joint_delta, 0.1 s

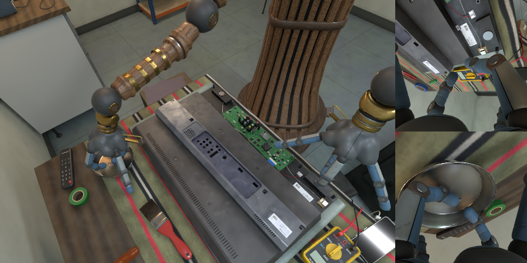R joints 35 50 -2 36 0 -64 5, 810 -751 30, 29 -23 -93, 73 -58 37, 19, tips 0 -19 162, 140 0 162, 0 20 163, -142 0 161. L joints 14 50 -62 81 36 -83 20, 816 -60 157, 34 -19 -92, -80 46 -38, 25, tips 0 22 179, 146 0 158, 0 -23 179, -146 0 158. Torso joints 392. Camera 1117 -329 775, -55 -14 -83, -16 99 -6

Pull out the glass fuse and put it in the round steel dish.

R500493500524500483500501t500499500i505500496m500500500r496500497 L500500500500500500500499t500500499i499500500m500500500r501500501
